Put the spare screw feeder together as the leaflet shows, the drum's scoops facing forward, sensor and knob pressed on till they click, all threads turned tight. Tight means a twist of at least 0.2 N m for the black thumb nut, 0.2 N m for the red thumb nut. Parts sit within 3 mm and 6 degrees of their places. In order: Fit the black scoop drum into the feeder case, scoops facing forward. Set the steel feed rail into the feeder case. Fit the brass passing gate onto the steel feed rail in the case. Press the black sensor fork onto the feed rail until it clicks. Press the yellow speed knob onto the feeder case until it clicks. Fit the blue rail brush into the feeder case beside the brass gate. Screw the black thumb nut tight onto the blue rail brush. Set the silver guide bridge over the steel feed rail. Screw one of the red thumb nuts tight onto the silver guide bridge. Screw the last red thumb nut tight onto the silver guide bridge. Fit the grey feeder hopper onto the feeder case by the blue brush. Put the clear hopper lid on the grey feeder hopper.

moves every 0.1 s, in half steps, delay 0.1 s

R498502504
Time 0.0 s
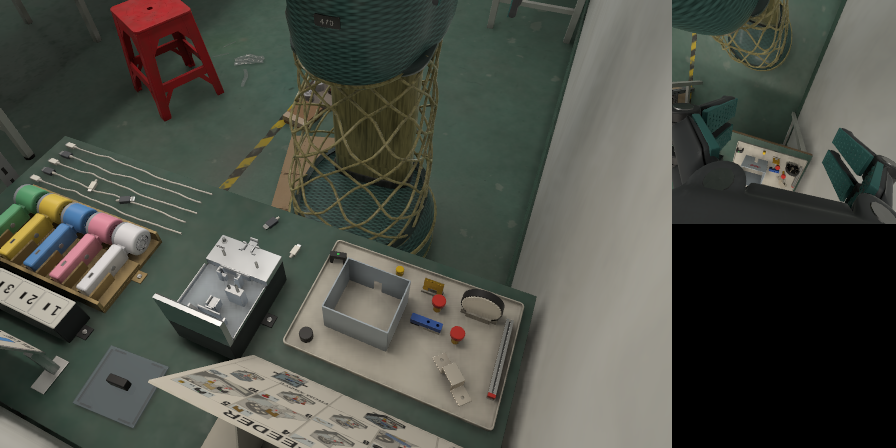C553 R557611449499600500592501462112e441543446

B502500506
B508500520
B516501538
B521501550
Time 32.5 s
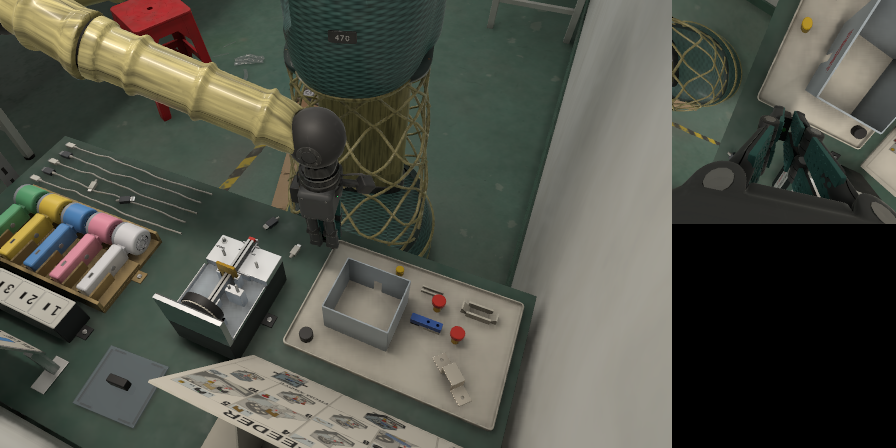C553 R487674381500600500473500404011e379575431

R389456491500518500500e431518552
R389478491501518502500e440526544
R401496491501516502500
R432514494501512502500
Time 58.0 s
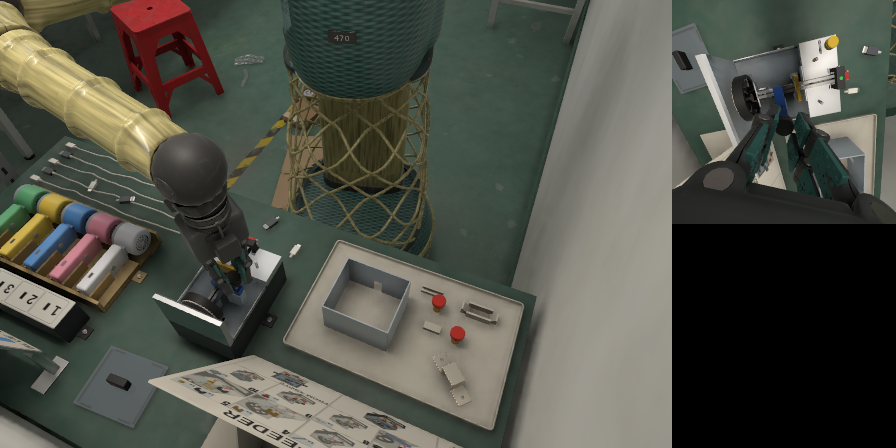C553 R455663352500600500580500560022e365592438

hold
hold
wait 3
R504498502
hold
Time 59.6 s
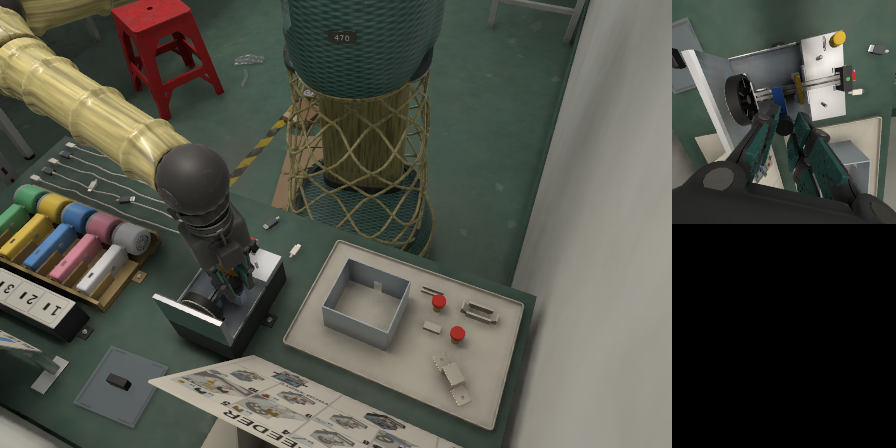C553 R455666352500600500581500559022e365593437

R501500502500586500500
R501500502498602501500
R501500502498602501500e524512475
R501500502500604500500
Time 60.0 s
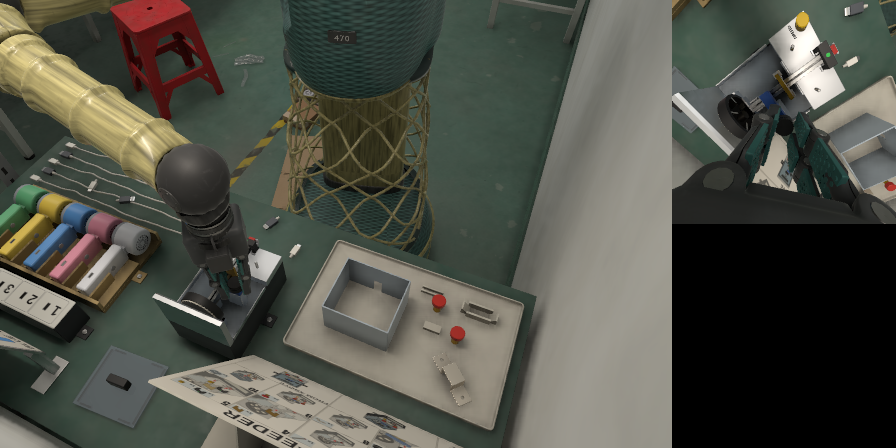C553 R455666352500600500600500504022e365590438

R501500502500604500500
R501500502498604501500
R501500502500604500500e526514471
R501500502500602500500
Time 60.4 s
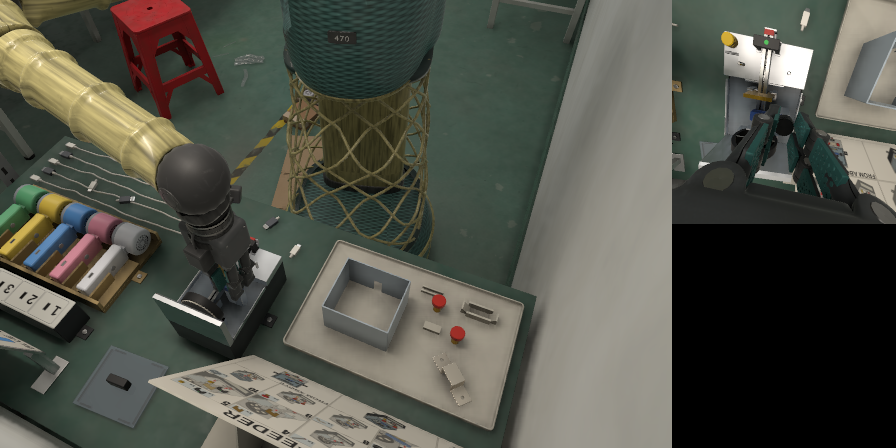C553 R455666352500600500574500433022e366588438

R501500502500602500500
R501500502500604500500
R502500503498604501500
R502500503498602501500e528514470
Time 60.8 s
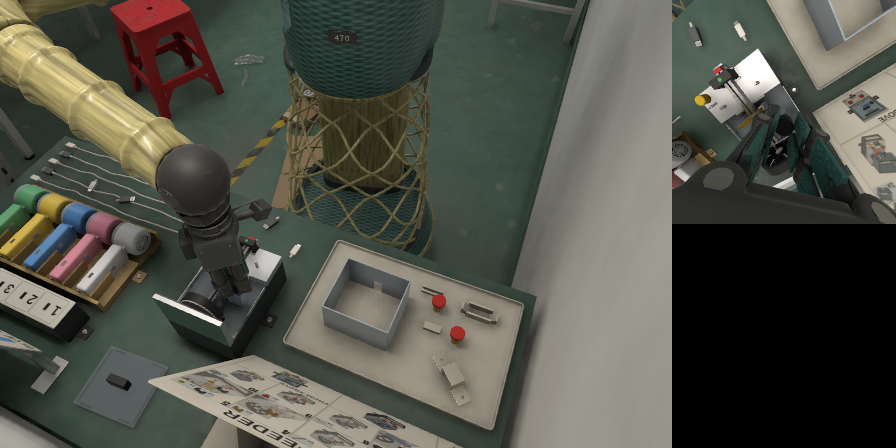C553 R455666352500600500506500400022e367584438

R501500502500604500500
R501500502499604498500
R504500502500604500500
R504500502500604500500
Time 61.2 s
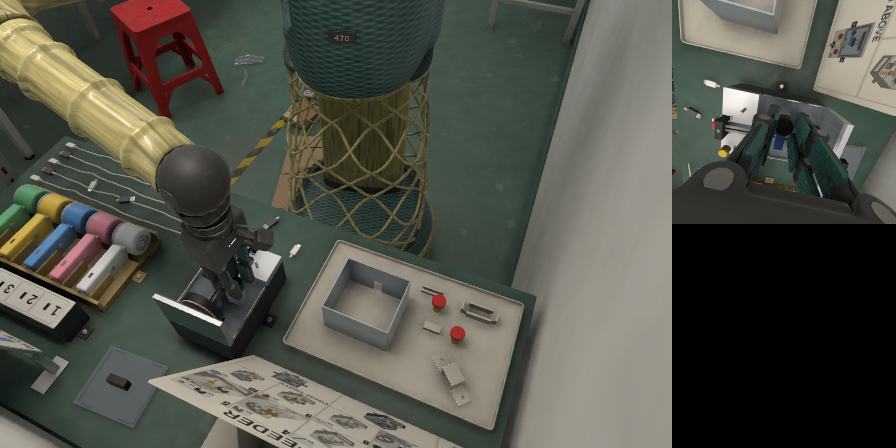C553 R455666352500600500435500424022e368581438

R504500502498602501500
R504500502500602500500e526512471
R503500501500604500500
R503500501500604500500
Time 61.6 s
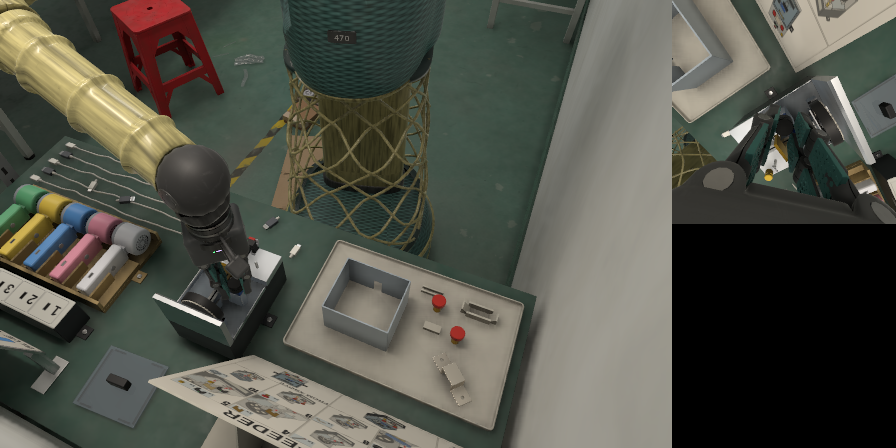C553 R455666352500600501400500491022e370577438

R503500501498604501500
R504500502498604501500
R503500501500602500500e529508471
R503500501500602500500
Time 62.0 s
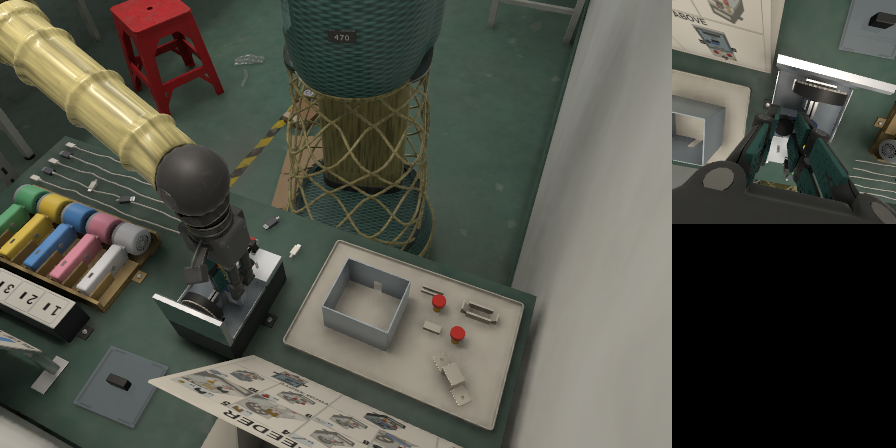C553 R455666352500600501423500563022e372572438

R503500501498604501500
R503500501498604501500
R503500501500604500500e531506470
R503500501500604500500
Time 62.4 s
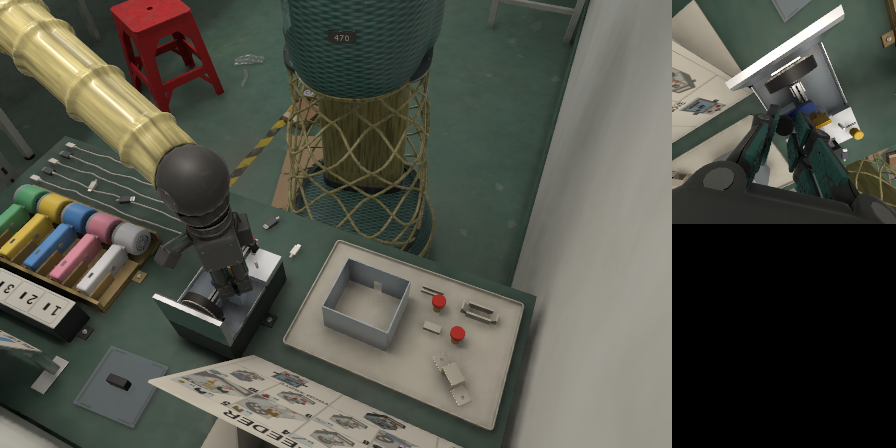C553 R455666352500600500489500599022e374566439

R504500502498594501500
R504500502498556501500
hold
hold
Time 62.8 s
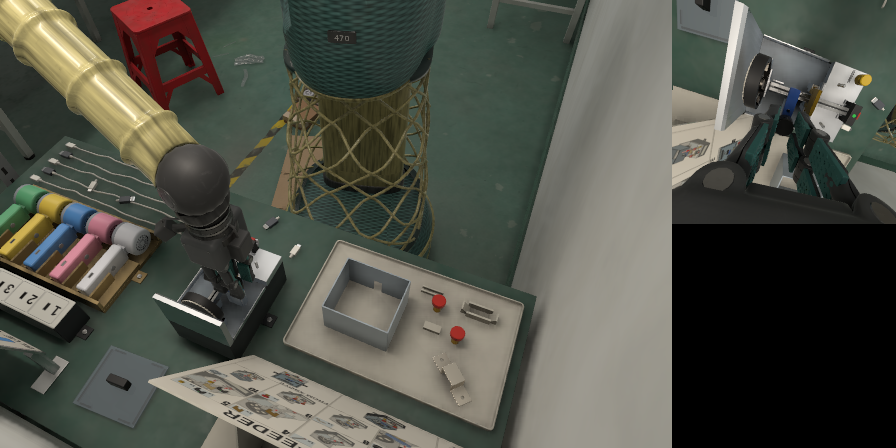C553 R455666352500600500542500591022e377562439

R503500501500500500510
R503500501500500500508
hold
hold
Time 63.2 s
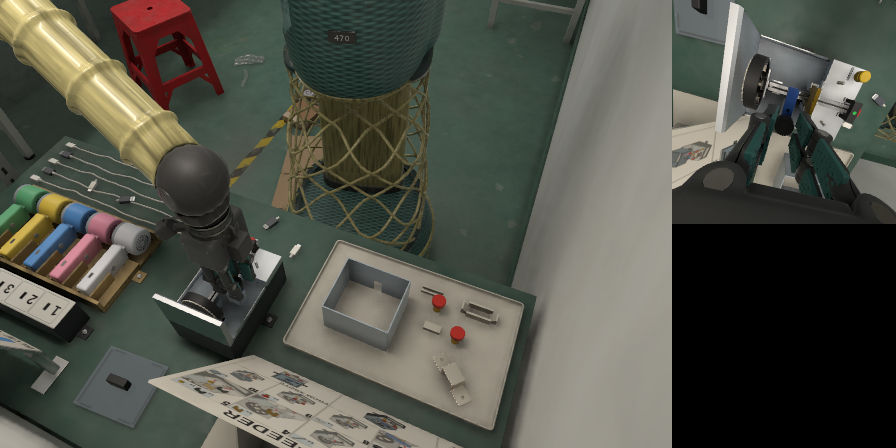C553 R455666352500600500542500591030e377562439

hold
R501500504498472501500
R502500503498430501500e504558466
R501502502500404500500
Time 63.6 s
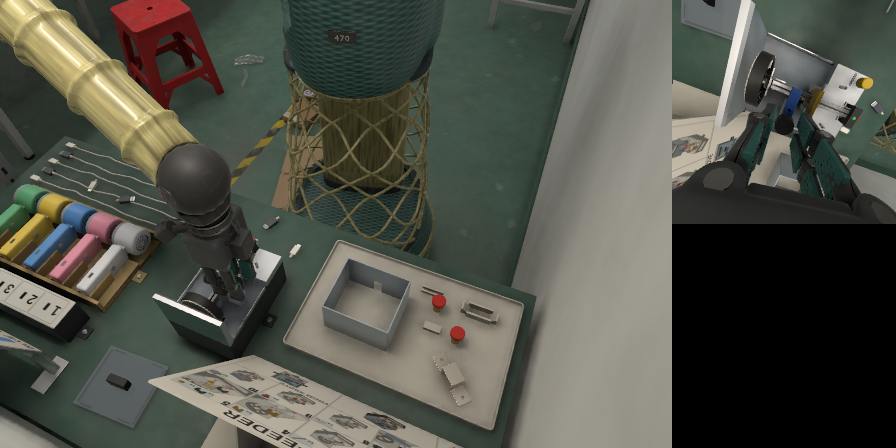C553 R455666352500600499519501598030e375564439

R498504501500398500500
R499502503500398500500
R502500503501396502500
R502500503501396502500e510558465
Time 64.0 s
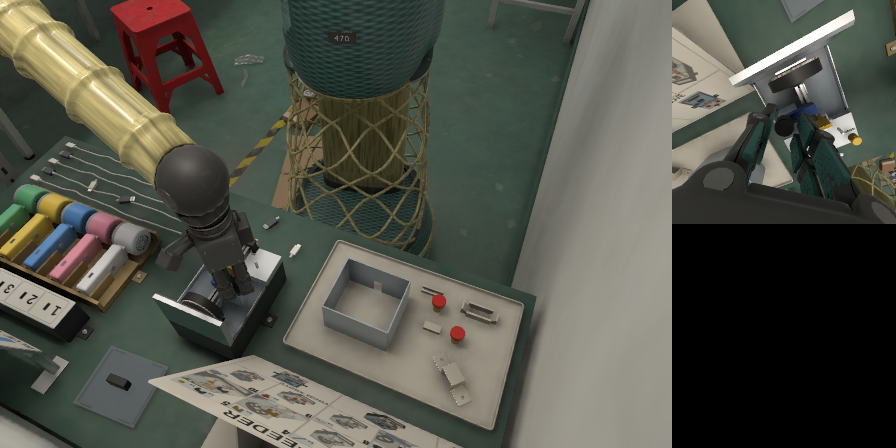C553 R455666352500600500445500583030e372570439

R501502502500396500500
R501502502500396500500
R501500502498398501500
R502500503498398501500
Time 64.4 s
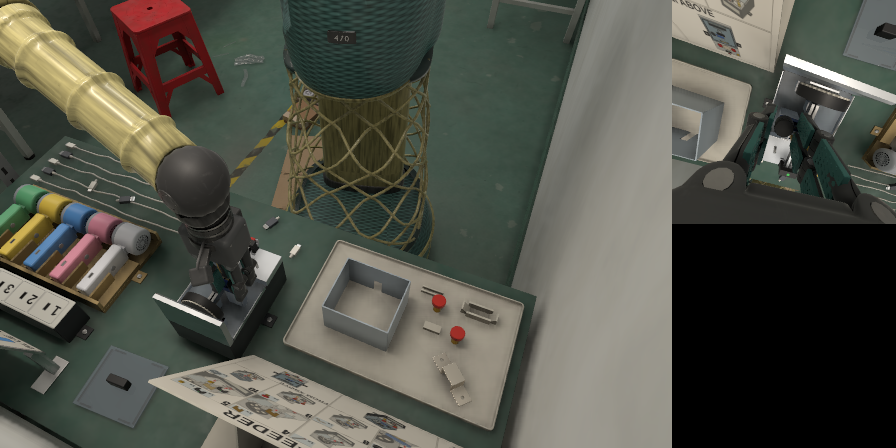C553 R455667352500600500402500521030e370575438

R502500503500396500500e513552468
R501500502500396500500
R500502500500396500500
R501502502501396502500
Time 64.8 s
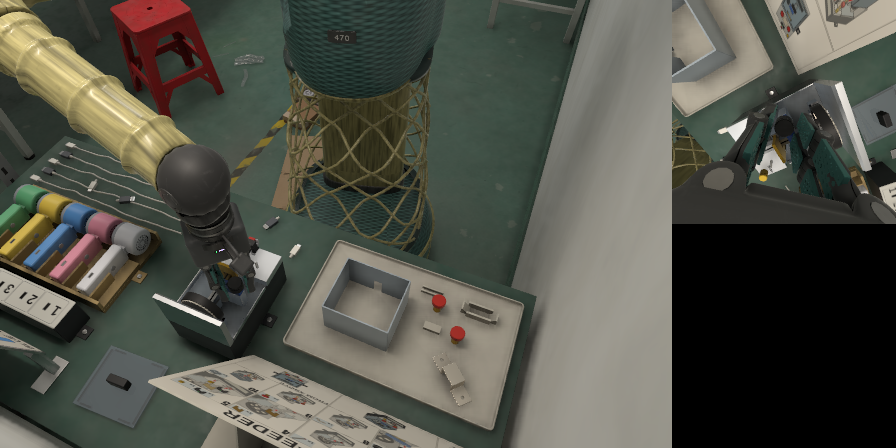C553 R455667352500600500416500447030e368580438

R502500503501396502500
R501500502500396500500e516546470
R501500502500398500500
R501502502500398500500
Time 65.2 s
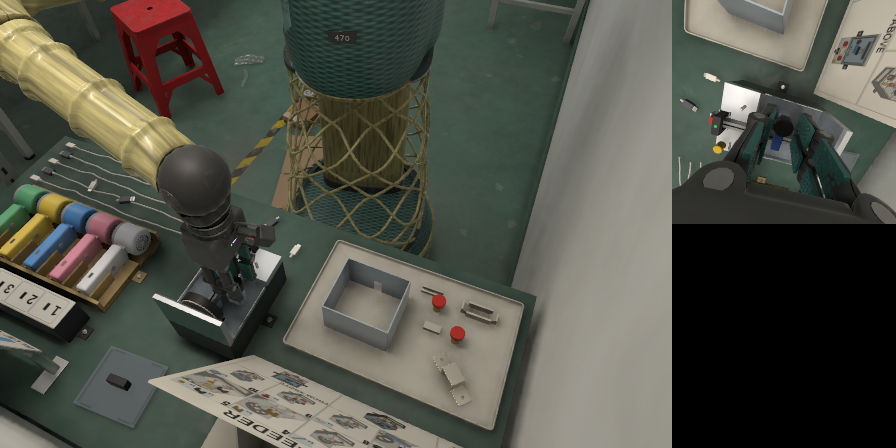C553 R455667352500600500477500403030e367584438

R504500502500396500500
R502500503500396500500e518540472
R501500502500396500500
R501502502500396500500
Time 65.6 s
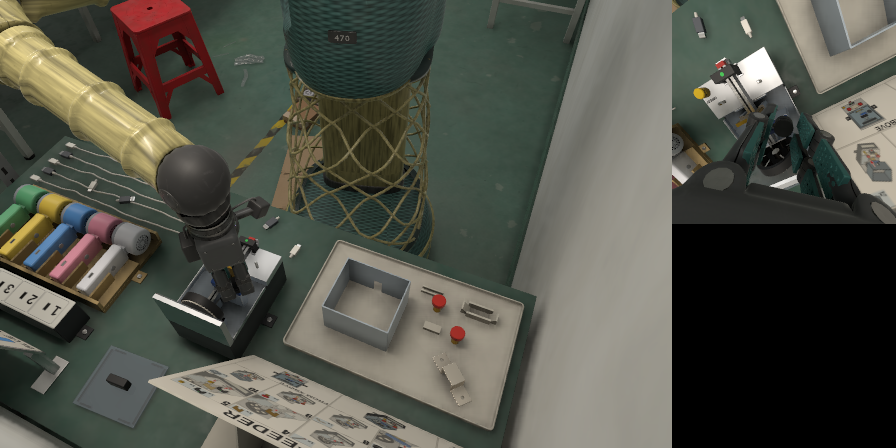C553 R455667352500600500552500414030e366587438

R501500502498396501500e519540471
R502500503498396501500
R502500503501396502500
R501500502501398502500
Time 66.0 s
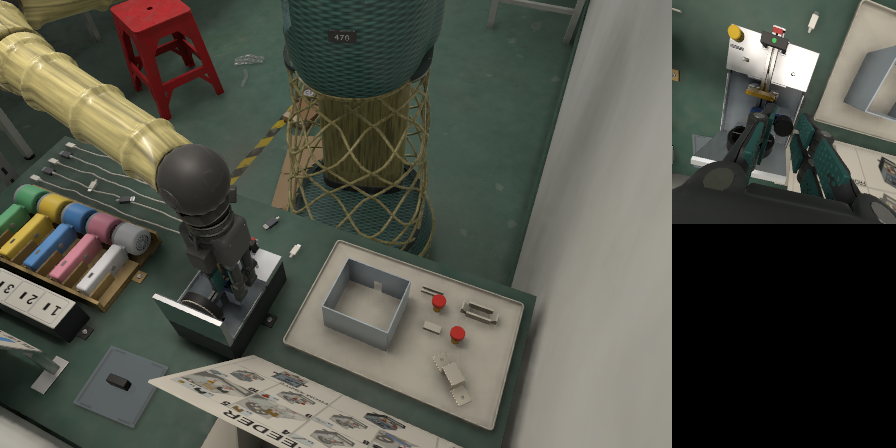C553 R455667352500600500597500476030e366590437

R503500501500398500500e522536471
R501500502500396500500
R501500502500398500482
R501500502500428500500
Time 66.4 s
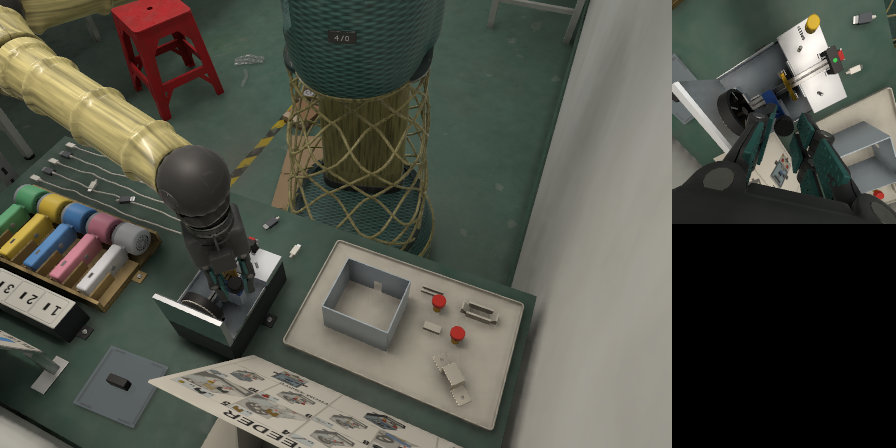C553 R455667352500600500587500550030e365592437

R502502503500468500500
hold
hold
R501500502500532500500e523524473
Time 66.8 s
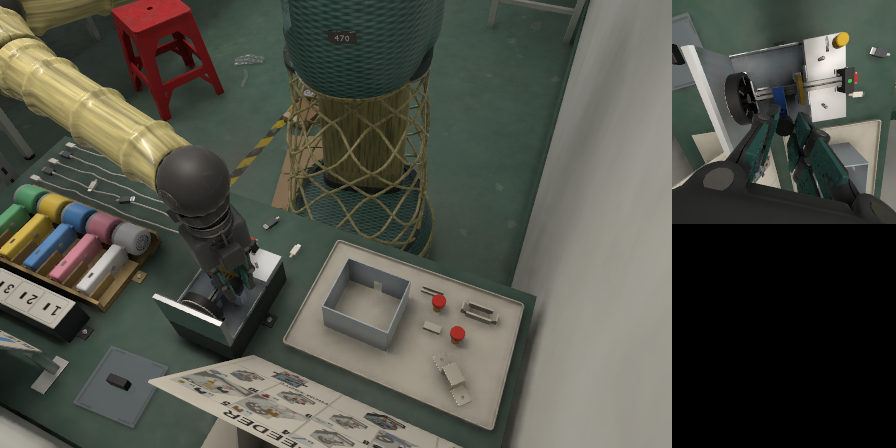C553 R455667352500600500579500562022e365593437

R501500502500574500500
R502500503500598500500
R502500503500602500500
R502500503500602500500e526516471
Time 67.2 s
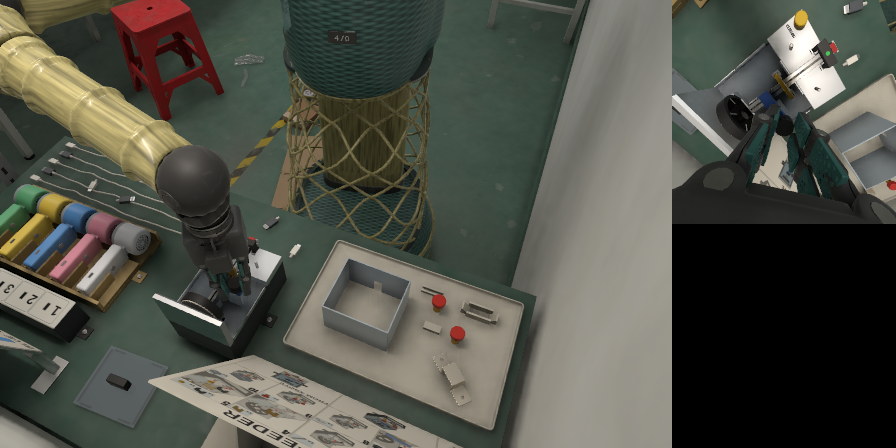C553 R455667352500600500600500502022e365591438

R502500503500604500500
R502500503500604500500
R502500503500604500500
R502500503500604500500
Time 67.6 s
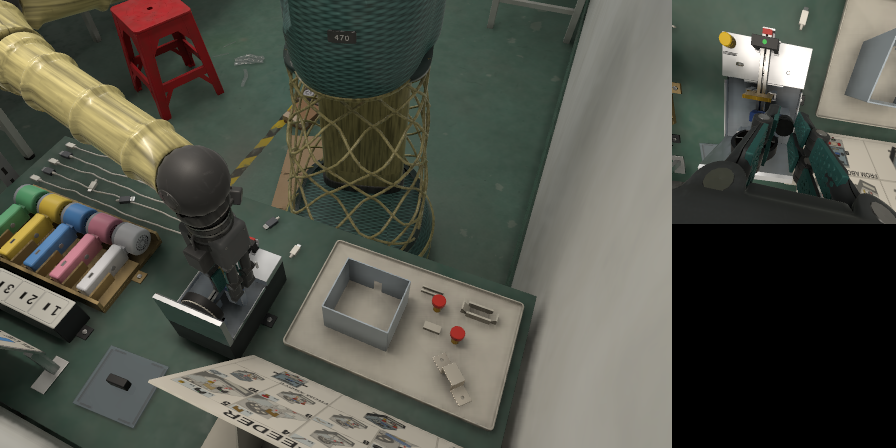C553 R455667352500600500573500432022e366588438

R502500503500604500500
R504500502500604500500e528516470
R504500502500604500500
R504500502500604500500
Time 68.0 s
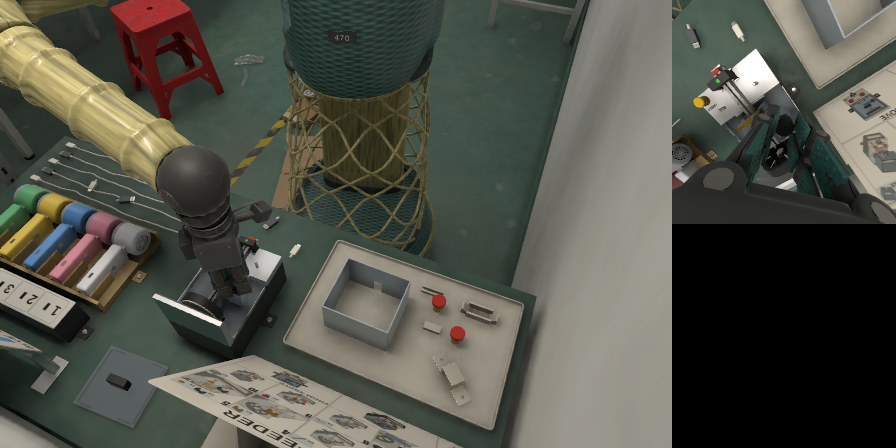C553 R455667352500600500504500400022e367586438

R504500502500604500500
R504500502500604500500
R504500502499604498500
R504500502499604498500e526514471
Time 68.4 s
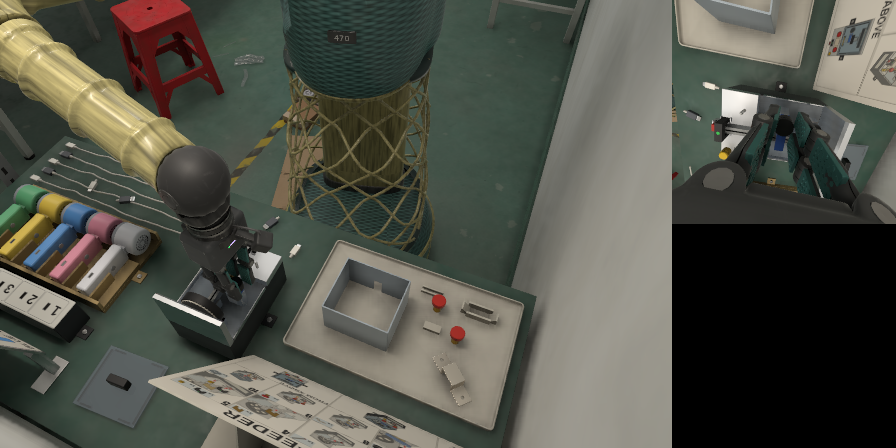C553 R455667352500600500433500426022e368581438

R503500501500604500500
R503500501500602500500
R503500501500604500500
R503500501498604501500
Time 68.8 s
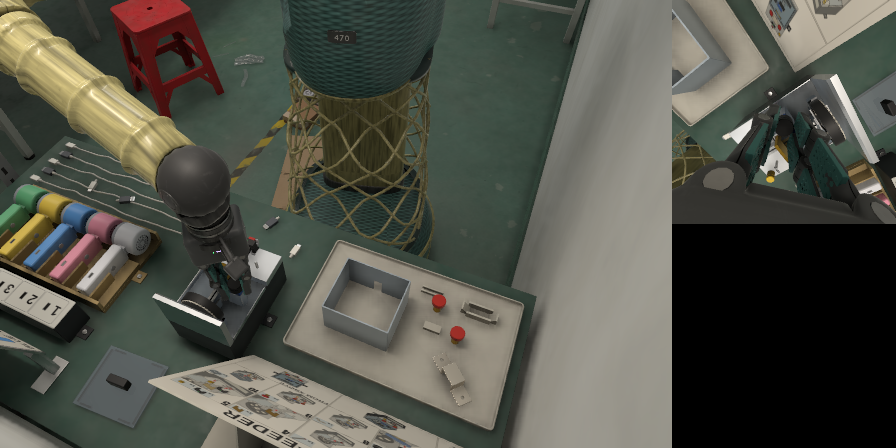C553 R455667352500600500400500494022e369577438

R503500501498604501500e528512470
R503500501498604501500
R503500501500604500500
R503500501500604500500
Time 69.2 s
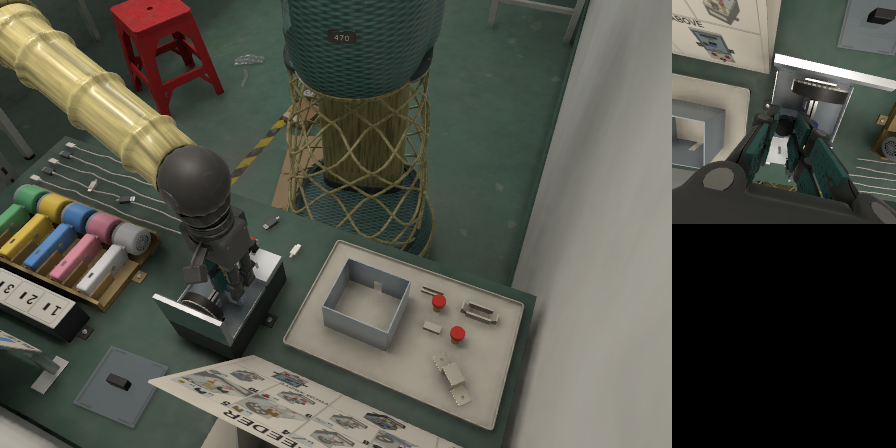C553 R455667352500600500425500566022e371573438

R503500501498604501500
R503500501498604501500
R503500501500604500500
R503500501500602500500
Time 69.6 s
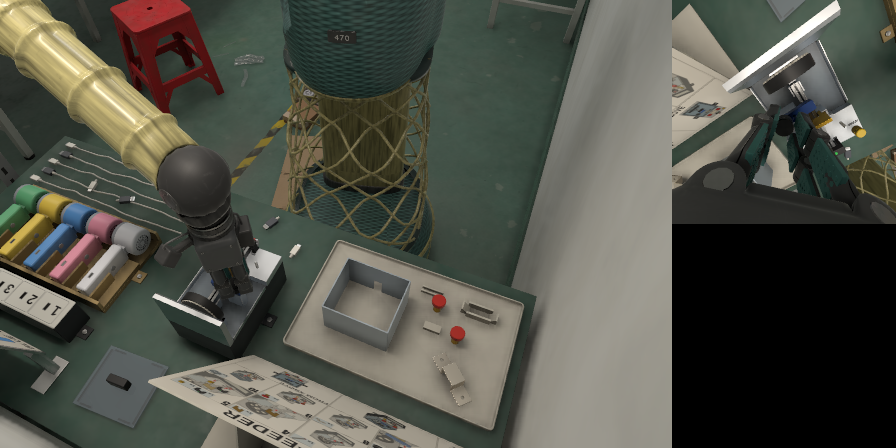C553 R455667352500600500493500600022e374567439

R501500502498600501500e533508469
R501500502498570501500
R501500502500528500500
hold
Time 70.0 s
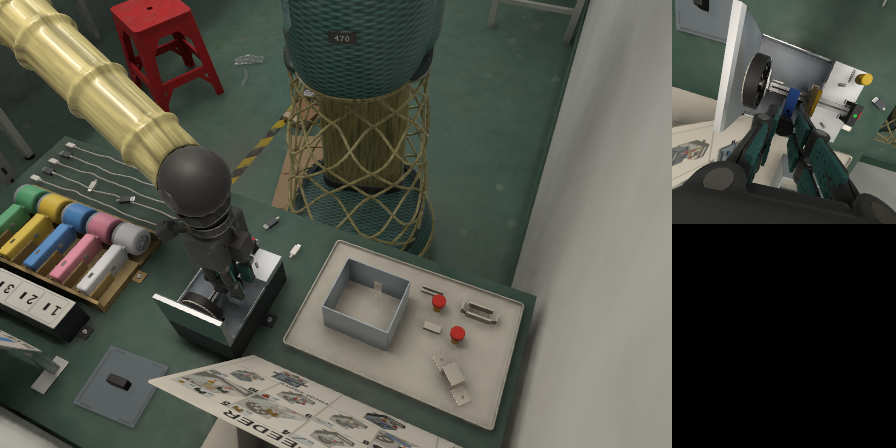C553 R455667352500600500541500591022e376564439

hold
R501500502498500501510
R501500502498500501507
R502500503500500500500
hold
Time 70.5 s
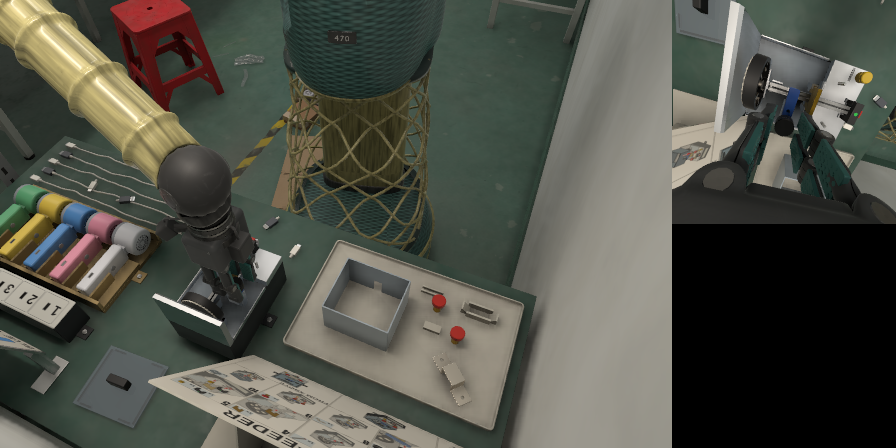C553 R455667352500600500542500591029e376564439

R501500502500484500500
R501500502500444500500
R501500502500412500500
R501500502500398500500
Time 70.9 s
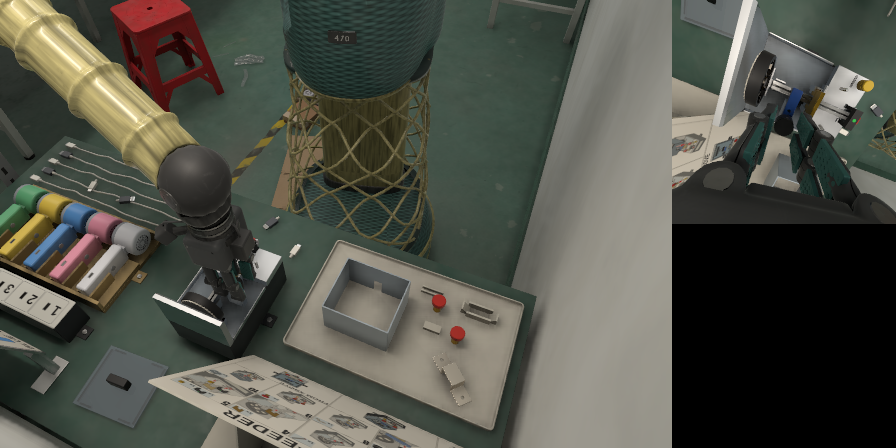C553 R455667352500600500515500599029e374566439

R501502502500396500500
R501502502500396500500e508562464
R501500502498396501500
R499500503498398501500
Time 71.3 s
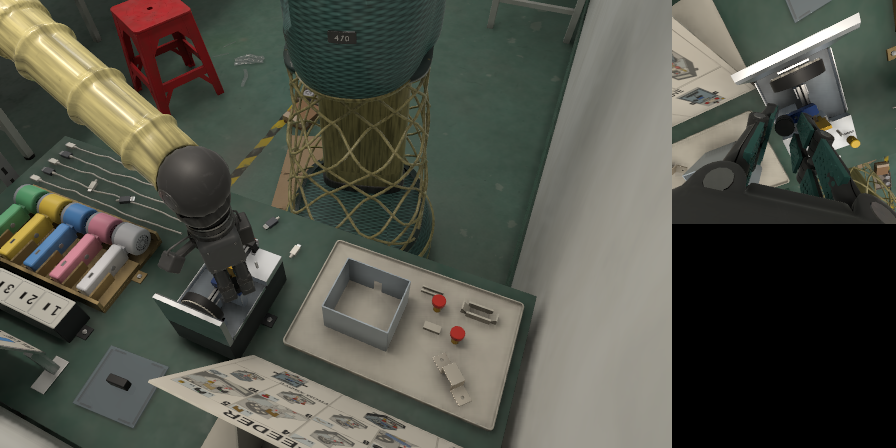C553 R455667352500600500442500581029e371572438

R499500503500398500500
R502502503501396502500
R504500502500396500500e514552467
R502500503500396500500
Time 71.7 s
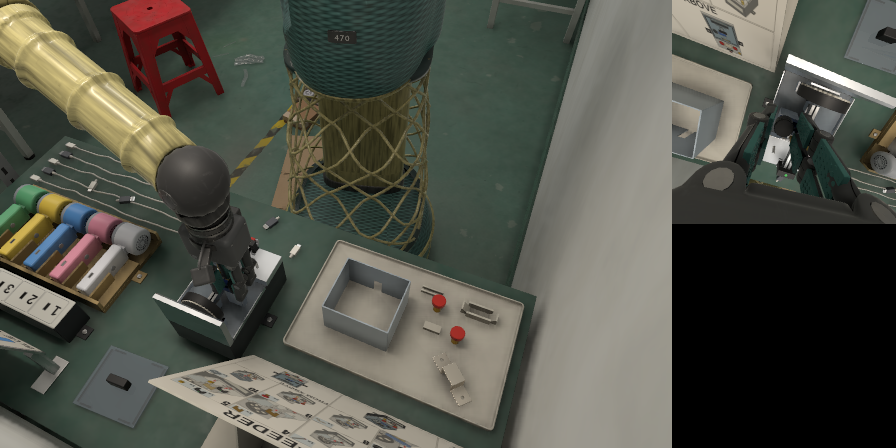C553 R455667352500600500402500517029e370577438

R501502502500396500500
R501500502500396500500
R501500502500398500500e515548469
R501500502500398500500
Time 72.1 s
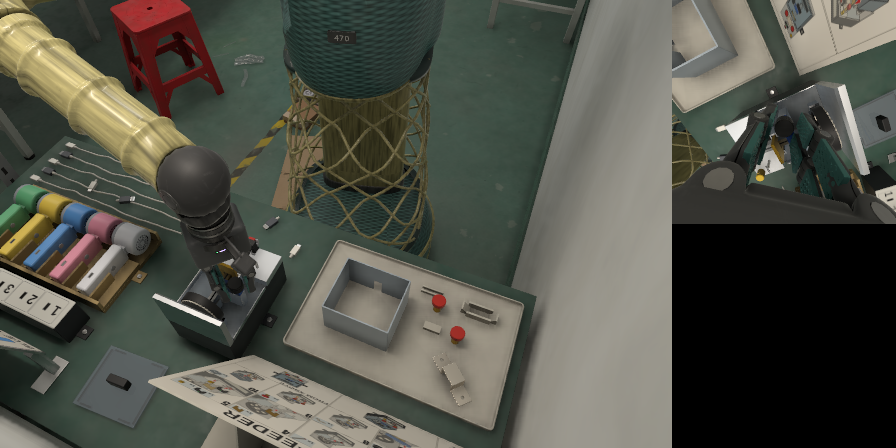C553 R455667352500600500418500443029e368581438

R501500502498396501500
R501502502498396501500
R502500503501396502500e520546468
R502500503501396502500
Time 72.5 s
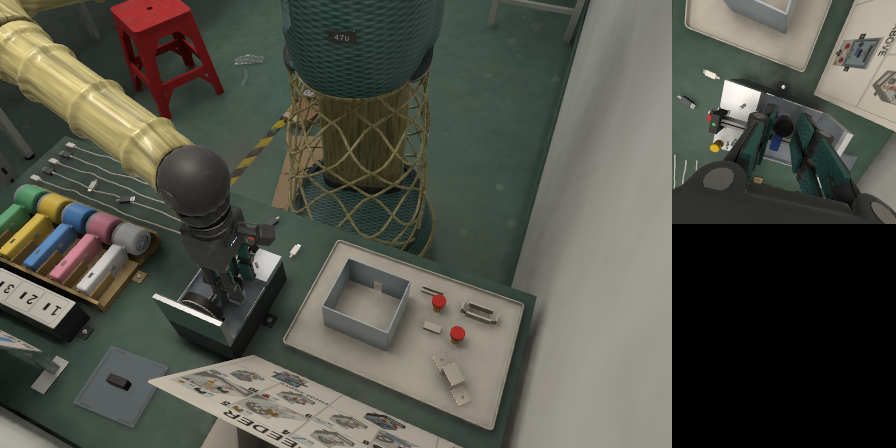C553 R455667352500600500481500402029e367585438

R501502502500396500500
R501500502500396500500
R501498502500396500500
R504500502500396500500e523540469
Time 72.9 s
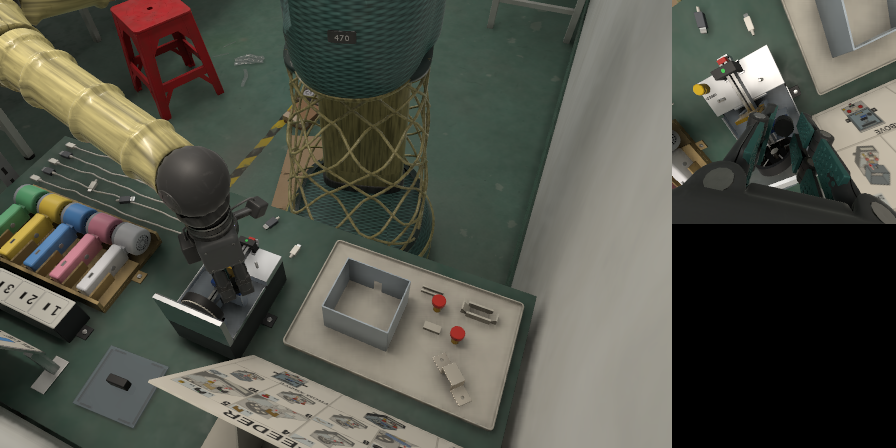C553 R455667352500600500555500417029e366588438

R503500501500396500500
R501502502501396502500
R499500503498398501500
R502500503498396501500e520536472
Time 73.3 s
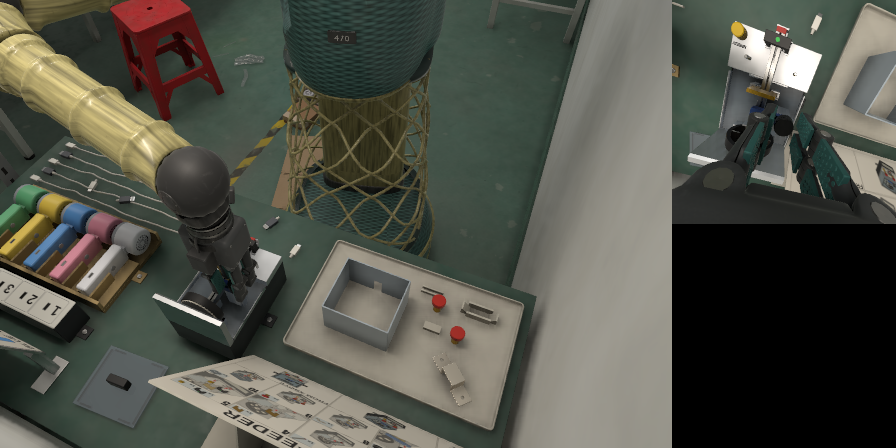C553 R455667352500600500598500479029e365591437

R501500502500396500500
R501502502501398502500
R501500502500416500483
R504498502500456500500
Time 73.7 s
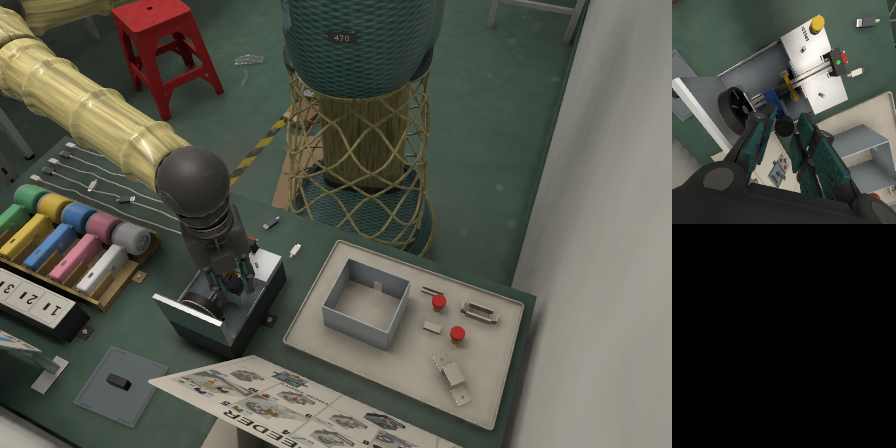C553 R455667352500600500585500552029e365593437

hold
hold
R501500502500520500500
R501500502500560500500e525522472
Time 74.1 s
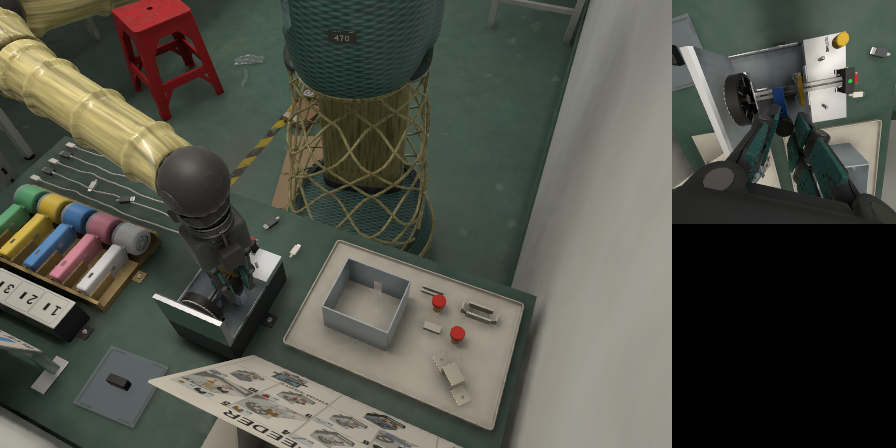C553 R455667352500600500580500560022e365593437

R501500502500592500500
R501500502500602500500
R501500502500604500500
R501500502500604500500e524510475
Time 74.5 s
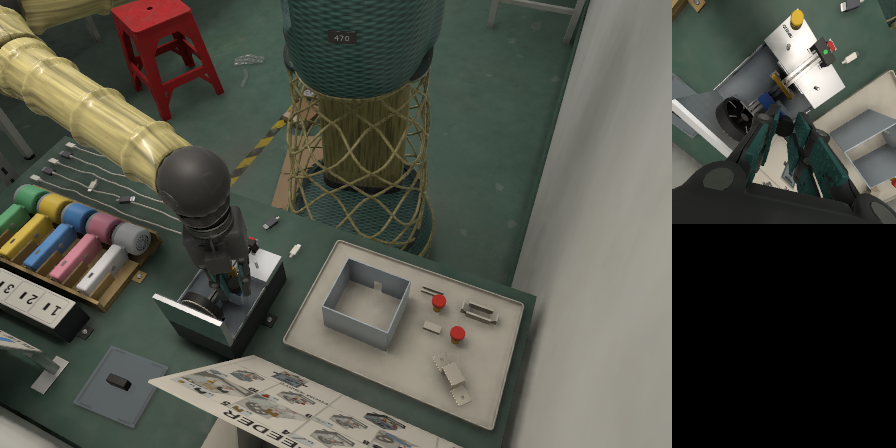C553 R455667352500600500600500498022e365591437

R502500503500604500500
R502500503500604500500
R502500503500602500500e526516471
R502500503500602500500
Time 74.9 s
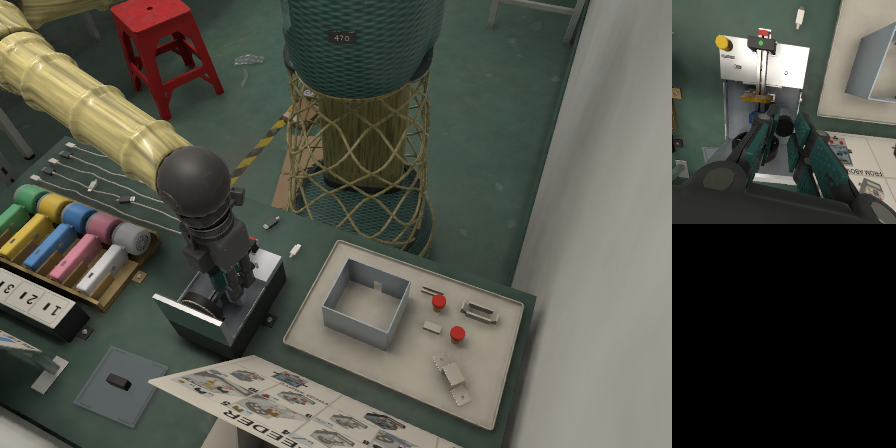C553 R455667352500600500570500429022e366588438

R502500503500604500500
R502500503500604500500
R504500502500604500500
R504500502500604500500e526510474
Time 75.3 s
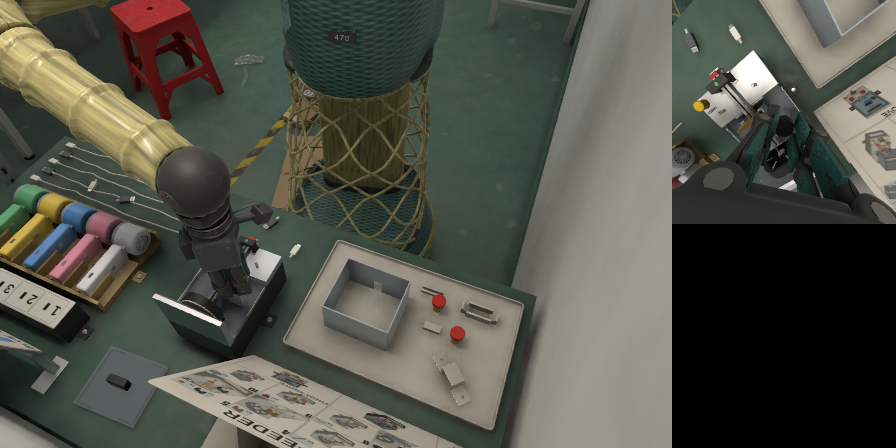C553 R455667352500600500500500400022e367585438

R504500502498604501500
R504500502498604501500
R503500501500604500500
R501500502500604500500e526514471
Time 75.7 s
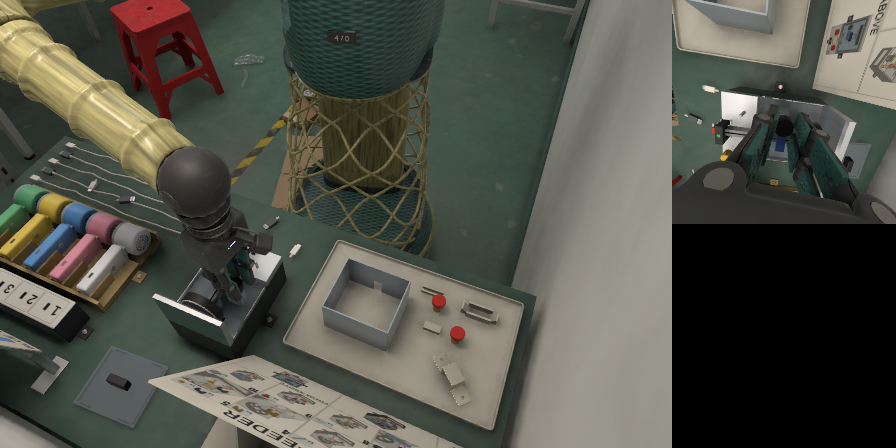C553 R455667352500600500430500429022e368581438

R501500502498604501500
R503500501498604501500
R503500501498604501500
R503500501498604501500
